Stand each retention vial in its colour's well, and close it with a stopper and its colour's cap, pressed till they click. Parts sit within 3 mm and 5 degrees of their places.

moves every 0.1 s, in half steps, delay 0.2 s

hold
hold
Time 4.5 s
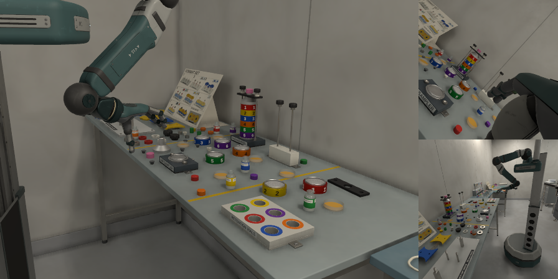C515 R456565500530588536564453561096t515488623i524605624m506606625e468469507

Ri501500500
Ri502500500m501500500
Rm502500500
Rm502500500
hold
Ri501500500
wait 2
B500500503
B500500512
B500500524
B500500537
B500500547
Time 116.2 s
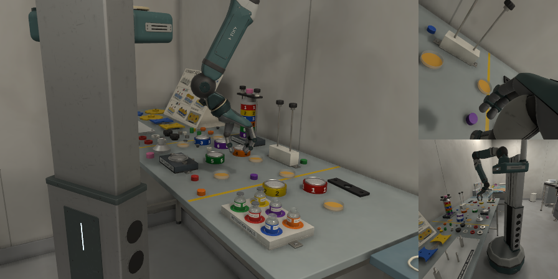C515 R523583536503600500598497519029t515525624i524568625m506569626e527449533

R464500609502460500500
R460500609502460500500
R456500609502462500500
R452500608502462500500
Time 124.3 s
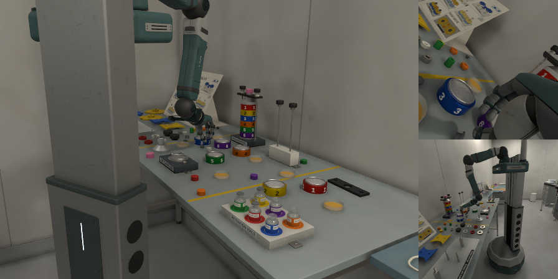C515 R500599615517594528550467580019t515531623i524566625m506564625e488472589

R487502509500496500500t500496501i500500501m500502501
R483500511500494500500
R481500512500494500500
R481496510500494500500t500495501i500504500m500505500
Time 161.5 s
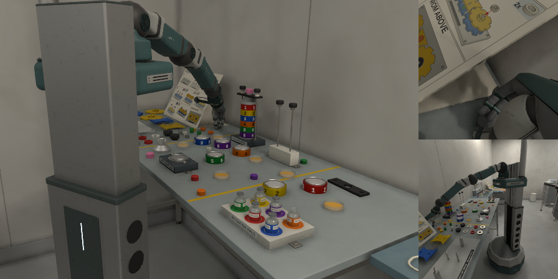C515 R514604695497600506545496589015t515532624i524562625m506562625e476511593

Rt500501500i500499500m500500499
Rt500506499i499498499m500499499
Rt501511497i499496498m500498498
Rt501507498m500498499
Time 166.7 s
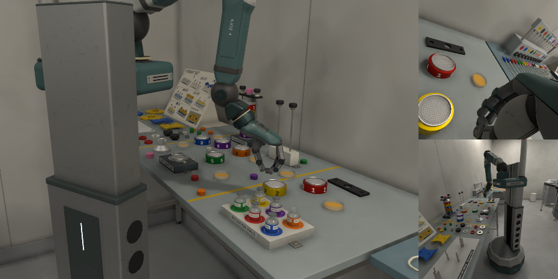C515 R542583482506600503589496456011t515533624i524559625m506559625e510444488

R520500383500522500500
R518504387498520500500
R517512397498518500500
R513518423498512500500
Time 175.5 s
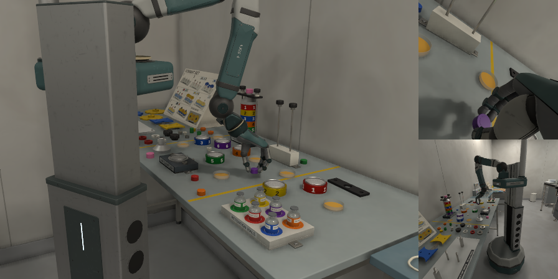C515 R538595528500600500600500508018t515529625i524562626m506563625e522455523

R505446416500524500500i499494498m500495498
R505472398500530502500
R507490392500532500500
R506500388500532500500
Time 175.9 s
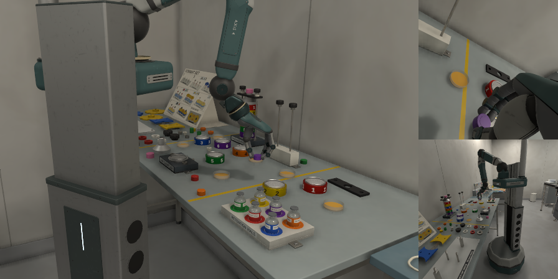C515 R538583516500600500600500494018t515530624i524562626m506563625e516444515

R506500386498530500500
R504500386498530500500
R504500386498528500500
R504500388500528500500
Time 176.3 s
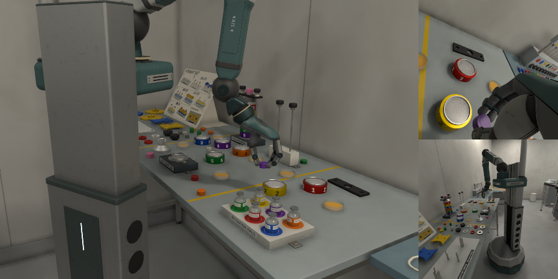C515 R540583494500600500596500472018t515529624i524562625m506562625e513442500

R506500388500526500500
R505504392500524500500
R503510400498522500500
R500518426498516500500
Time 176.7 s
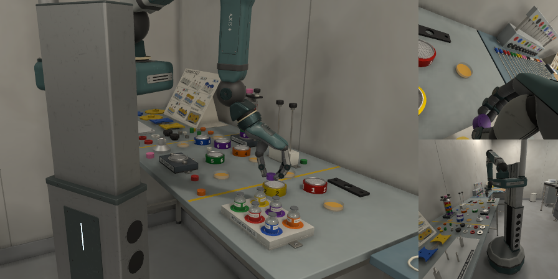C515 R541583469500600500588500452018t515529624i524562625m506562625e507443483

R500520454
R498514478500504500500
R499506490500502500500
hold
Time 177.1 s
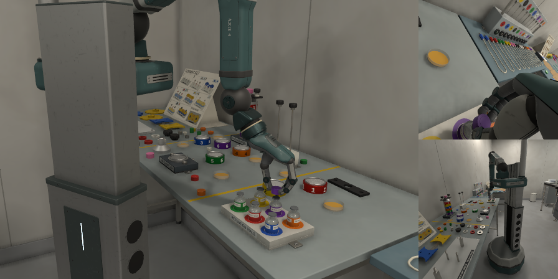C515 R542586459500600500584500446018t515529624i524562625m506562625e506446477

hold
R500506500
R500514500
R500520500
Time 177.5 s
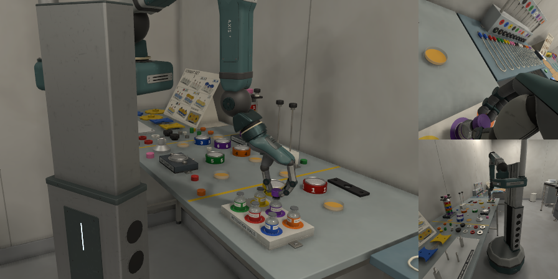C515 R542587458500600500584500445018t515529624i524562625m506562625e506447477

R500518500t501508498i500496499m500497499
Rt500503500i500499500m500499500
R498504502t500499500i500501500m500501500
Rt500497500i499503500m500503500
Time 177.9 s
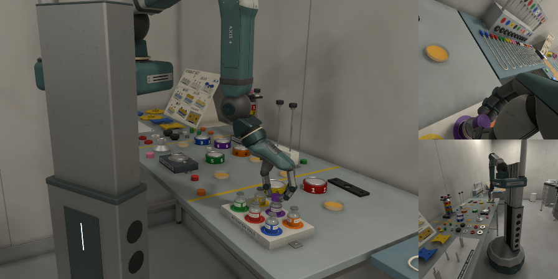C515 R542590458500600500584500445018t515529624i524562626m506563625e507450476

Rt500495500i499505500m500505500
Rt500496500i500504500m500504500
Rt500498500i500504500
Rm500501500
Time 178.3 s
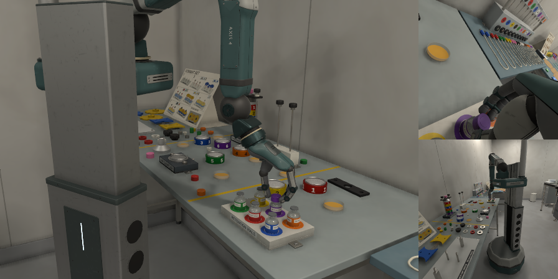C515 R541591458500600500584500445027t515525625i523567626m506567625e508450476

Ri500501500m500501500
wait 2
R502482498
R506466497
R517472487
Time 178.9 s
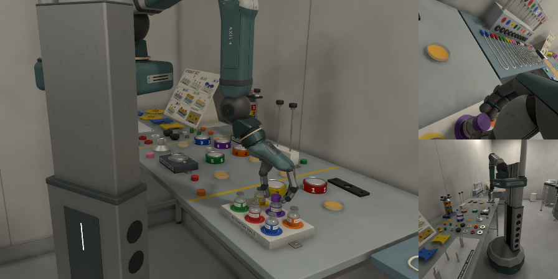C515 R542589458500600500584500445030t515524624i523569626m506569625e507449476

R530490481
R526512482
R511526491
R500530498
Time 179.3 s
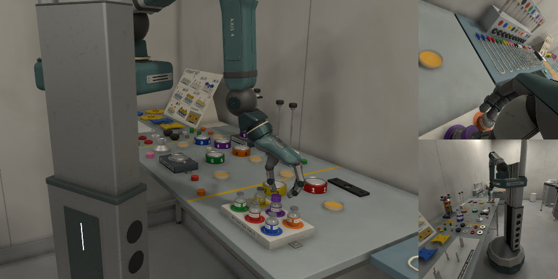C515 R546587455500600500584500445030t515524624i523569626m506569625e506447477

R498534502t500502500
R500534500
hold
Rt501501501
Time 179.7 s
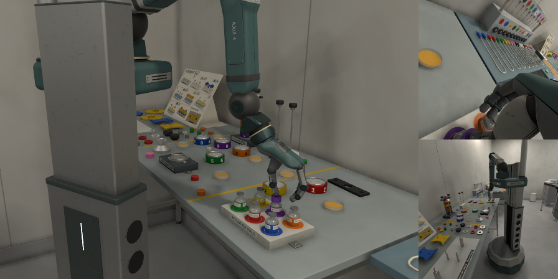C515 R546588455499600501584501445030t515524624i523569626m506569625e507449476

Rt501502501
R498528500
R497506506
R494482518496496496500t502498502i500503500m500503500
R490472551494488495500
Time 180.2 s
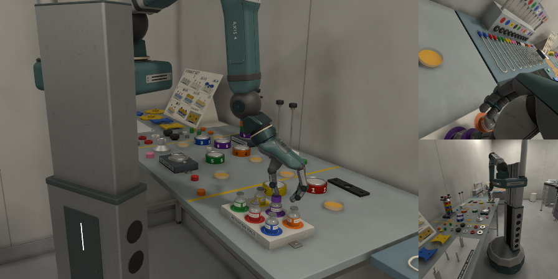C515 R546588455498600502584502445029t514525624i523569626m506569625e507448477

R482470589496480498500t500497500
R478484611498476498500
R482496613498474498500
R482502613498472500500
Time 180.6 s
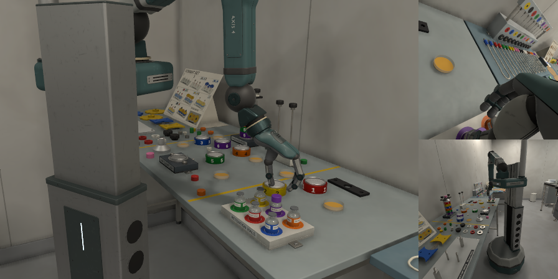C515 R544583468500600499589500454034t516523625i523572626m506572625e508443485

R480500615500470500500
R480500619500470500500
R482500619500468500500
R482502619500466500500
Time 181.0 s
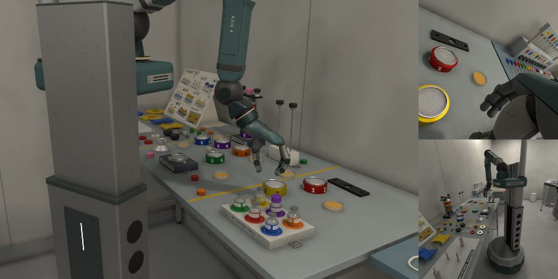C515 R540583487500600498595499470035t515522625i523572626m506572625e512442494

R482502619500464500500
R482502619500464500500
R484500619500464500500
R488500619500462500500
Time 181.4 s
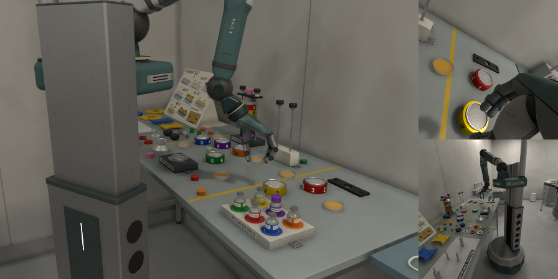C515 R536583511501600497600499493035t515522625i523572626m506572625e515443510

R490500620500462498500
R494500620500462498500
R498500620500464500500
R506500621500466500500
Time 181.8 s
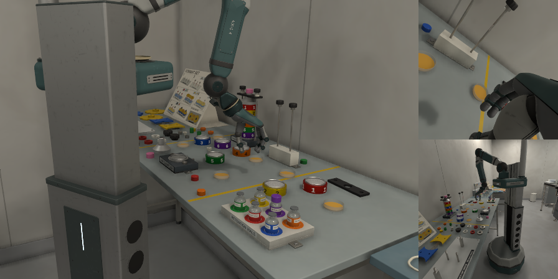C515 R533583537503600496597498523035t515522625i523572626m506572625e514443533

R511500621500468498500
R520500618500470498500
R530500615500474498500
R547500606500480500500
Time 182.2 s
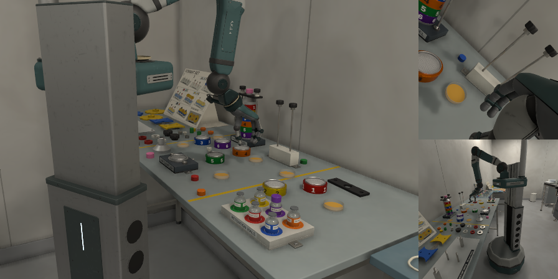C515 R535583561504600496589498546035t515522625i523572626m506572625e509443548

R560500600500484500500
R572500591500488498500
R579504581500492498500
R580520573500494498500
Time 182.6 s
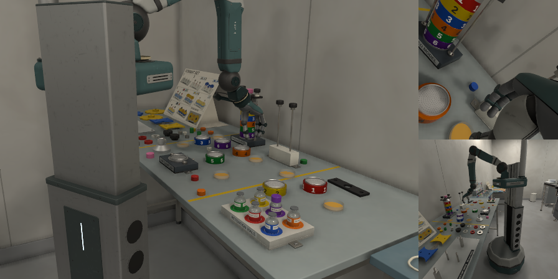C515 R545583582505600496582498558035t515522625i523572626m506572625e507445556

R574536567
R552550547500498498500
R526552524
R507534507
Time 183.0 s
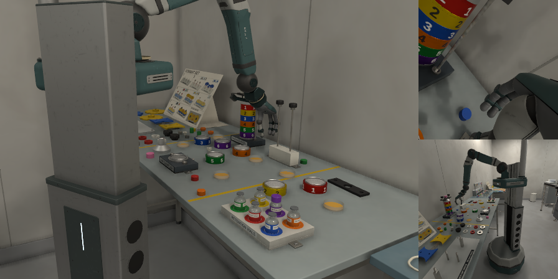C515 R560587595506600496579498561035t515522625i523572626m506572625e509453559

R502512500
R500502500500500498500
R500500500
R500504502t500502500i500499500
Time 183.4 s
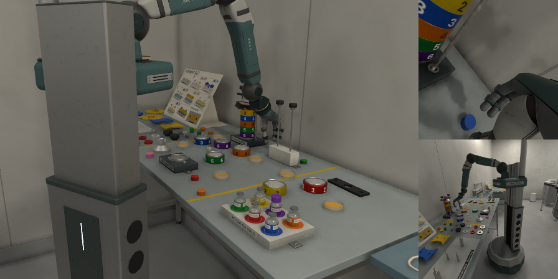C515 R563594598506600496579497561035t515522625i523572626m506572625e511461561

R505522508500500500500t500506499i500497499m500498499
R511542515t500502500i500497500m500497500
R511550513t500504499i500498500m500498500
R505542506t500507499i500497500m500497500
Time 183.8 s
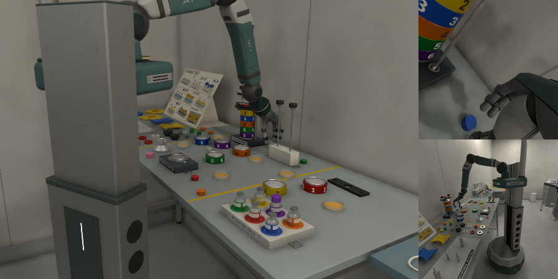C515 R564597599507600496579497562030t515525624i523570625m506571625e512465562

R500524500t500499500i501500500m500499500
Ri500501500
Ri500501500
Rt500504500i500495500m500496500
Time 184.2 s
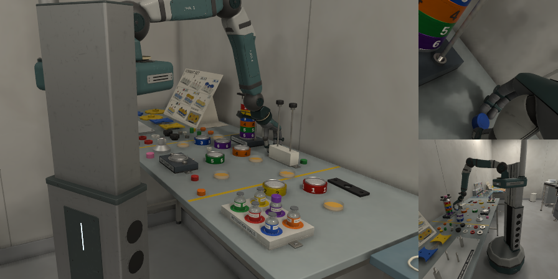C515 R565604600506600496579497562025t515528624i524568625m506568625e514471563

Rt500504500
Rt500504500i500495500m500496500
Rt500504500i500494500m500496500
Rt500499500i500499500m500496500
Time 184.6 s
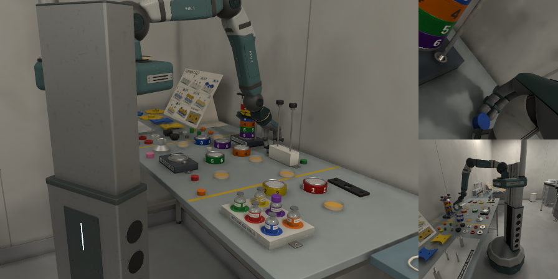C515 R565604600507600497579497562021t515529624i524565626m506565625e513471563

Rt500502499i500499499m500500499
Rt501507498i499498499m500499499
Rt501512497i499496499m500498499
Ri499495499m500496499
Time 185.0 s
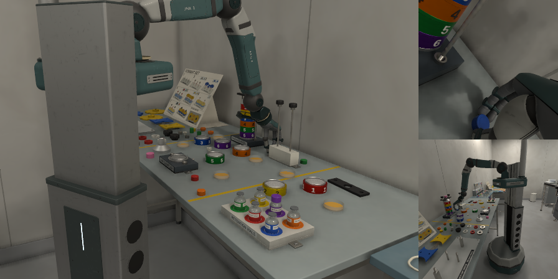C515 R565604600507600497579497562020t515528624i524563625m506564625e513471563

Ri499494498m500495498
hold
hold
R500470500
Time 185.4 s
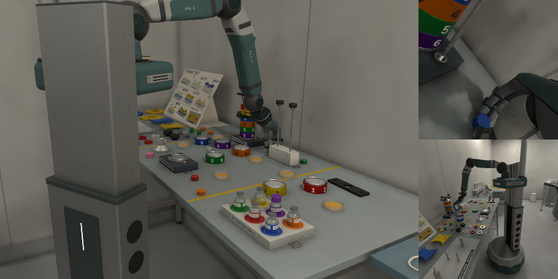C515 R565604600507600497579497562018t515530624i524563626m506564625e513471563

R498438500
R487412489
R468408473
R446426451500502500500
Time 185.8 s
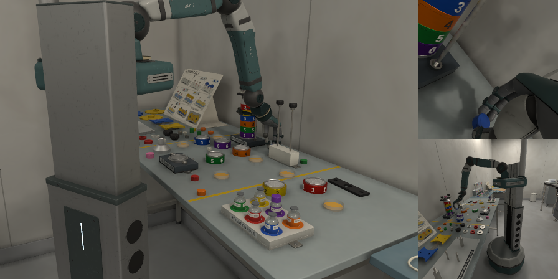C515 R565596600507600497579497562018t515530624i524563625m507563625e511461562

R428454433500504500500
R420480423500504502500
R421494417498506502500
R426500407500510502500
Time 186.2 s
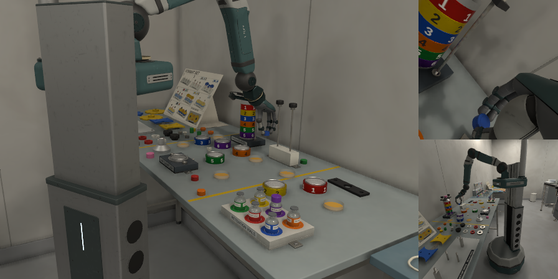C515 R553583589507600497580496560018t515530624i524563625m507563625e507446557

R434502400500514500500
R447502395500518500500
R455502392498520502500
R464500388498524502500
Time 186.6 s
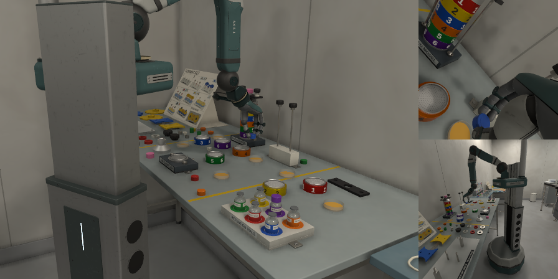C515 R538583570507600496584496554018t515530624i524563625m507563625e508443550

R472500385500528500500
R480502382500532500500
R487502378498534500500
R490500379498536502500
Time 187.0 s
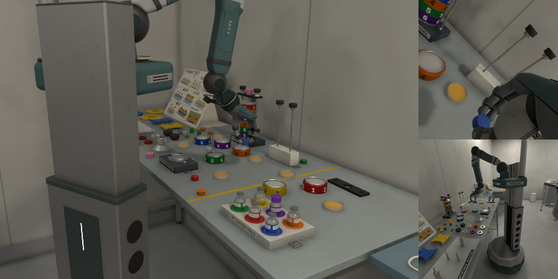C515 R531583548506600495593496538018t515530624i524563625m507563625e513444537

R494500379498538500500
R503500378498538500500
R505500376498540500500
R509500378500540500500
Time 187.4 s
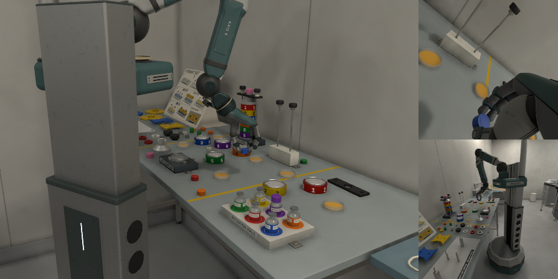C515 R529583527504600494599497516018t515530624i524563625m507563625e516444524

R509500378500538500500
R509500376498536500500
R511500374498534500500
R511500376498534500500
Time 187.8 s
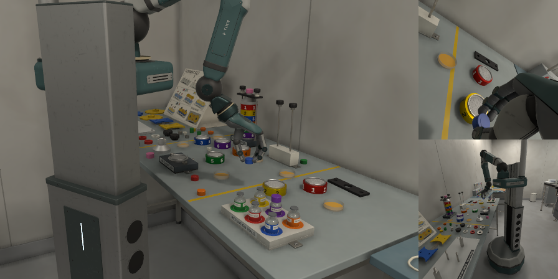C515 R530583501502600493599497485018t515530624i524563625m507563625e514444499

R511498376500532500500
R509498378500530500500
R507500378498528500500
R507500378498526500500
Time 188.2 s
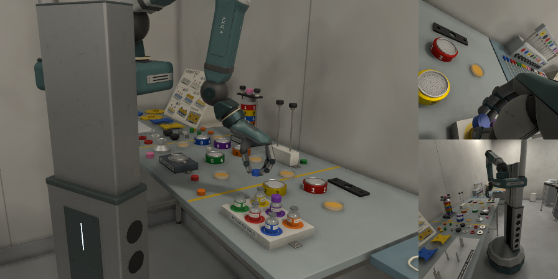C515 R533583476501600493593497463018t515530624i524563625m507563625e507443484

R507500378500524502500
R508504382500522500500
R506508390498520500500
R503516416498514500500
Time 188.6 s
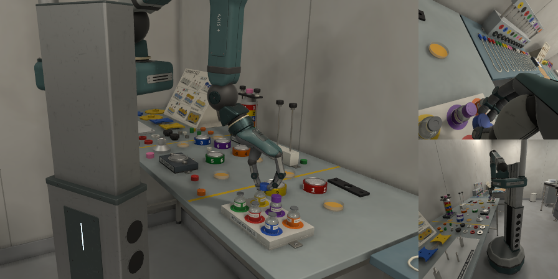C515 R534583455499600493585497448018t515530624i524563625m507563625e502443475

R501520448498508500500
R500516476
R499506492
R498500498500500500500
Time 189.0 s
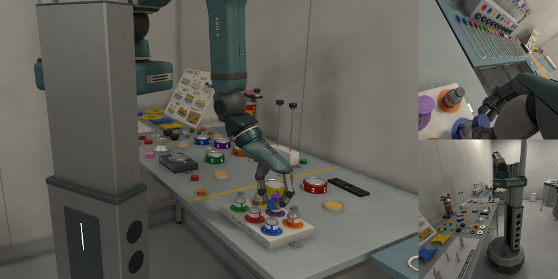C515 R535586437498600493579497439018t515530624i524563625m507563625e499448467

hold
hold
R500508500
R502516500
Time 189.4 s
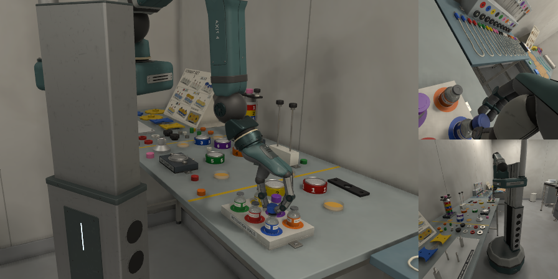C515 R535587437498600493579497439018t515530624i524563625m507563625e499448466

R502520500
R500518500t501507498i500496499m500497499
R500510500t500502500i500499500m500499500
Rt500499500i500501500m500501500
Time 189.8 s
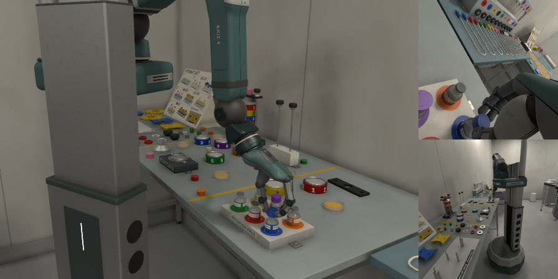C515 R535590437498600493579497439018t515530624i524563625m507564625e500451465

Rt500497500i500503500m500503500
Rt500497500i500504500m500504500
hold
Rt500498500i500503500
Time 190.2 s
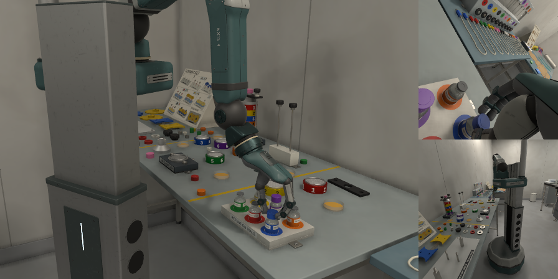C515 R535590437498600492579497439024t515527624i524566625m507566625e500452465

Rm500501500
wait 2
R500478498502502500500
R505460494504504498500
R516466481508512497500
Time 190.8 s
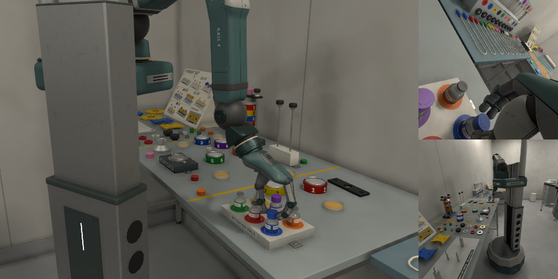C515 R535590437498600492579497439028t515525624i524568625m507568625e500452465

R525490472512518497500
R520510476510514497500
R509520489
R500522498
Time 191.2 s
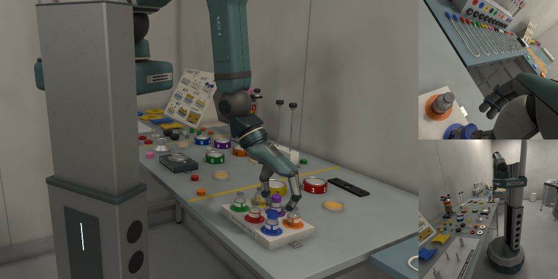C515 R539585433500600499573500432028t515525624i524568625m507568625e498448466

R498522502
R498528502
R500534500t500498501
R500534500
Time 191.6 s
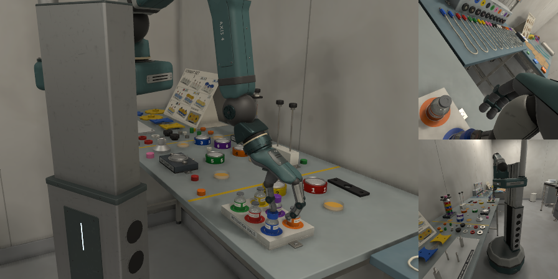C515 R539588432500600500573500431027t515526623i524568625m507568625e499451465

hold
hold
R498504500498498500500t501498502
R500474504496494502500t502490502i500508500m500508500
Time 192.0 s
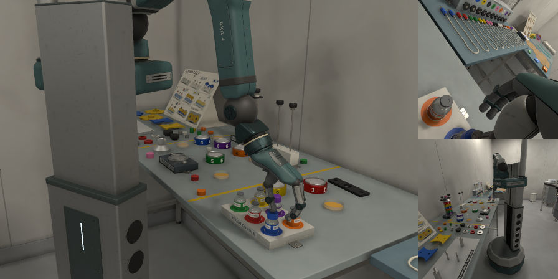C515 R540588432500600501573501431028t514525623i524568625m507568625e499451465

R512442519494486503500t502474501i500520500m500520500
R523424538495476508500t501469499i500530500m500530500
R532440551495468512500t500472498i499529499m500529500
R539468556495464516500
